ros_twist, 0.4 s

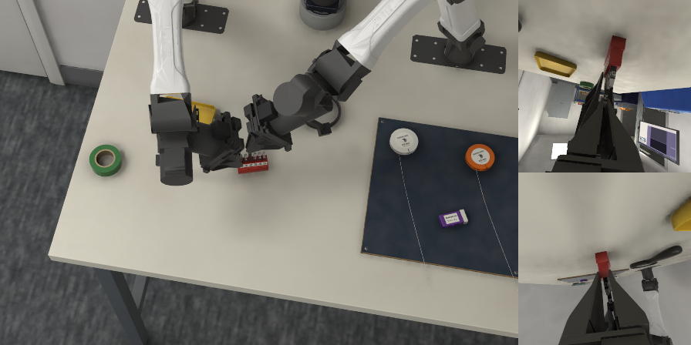R 412 -112 840, -24 74 -63, -95 -30 1, 14. L 403 -82 886, 26 -76 -60, 95 32 0, 5. Camera 1165 69 2323, -44 -8 -89, -17 98 0

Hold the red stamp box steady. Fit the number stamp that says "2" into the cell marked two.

right_twist: {linear: {x: 0.001, y: -0.001, z: 0.000}, angular: {x: 0.00, y: 0.00, z: 0.01}}
right_gripper: {position: 0.013}
left_twist: {linear: {x: 0.005, y: -0.004, z: -0.022}, angular: {x: -0.06, y: -0.01, z: 0.03}}
left_gripper: {position: 0.004}
